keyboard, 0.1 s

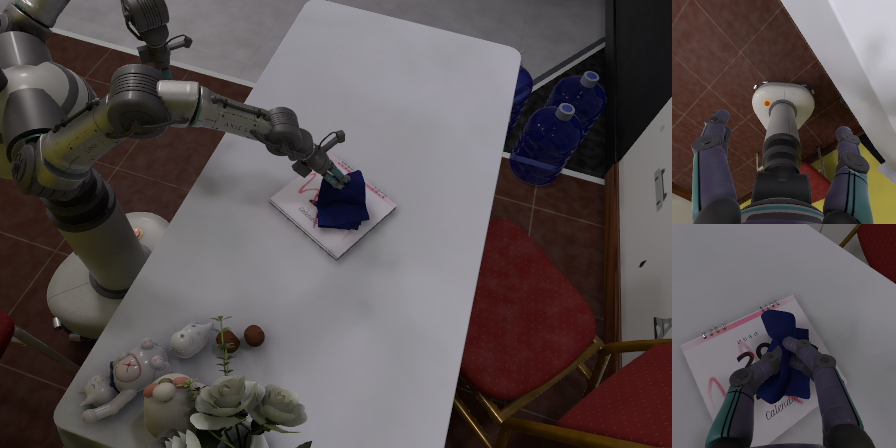R 52 767 602, 63 77 7, 33 -19 -92, 0, tips 0 -3 96, 8 5 99, -8 7 95. L -314 762 835, 0 100 0, 45 0 -89, 83, tips 0 50 96, 8 -49 97, -8 -49 97. Camera 868, 4 84 54, 100 -5 0

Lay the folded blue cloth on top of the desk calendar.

R> a4 f10 w7
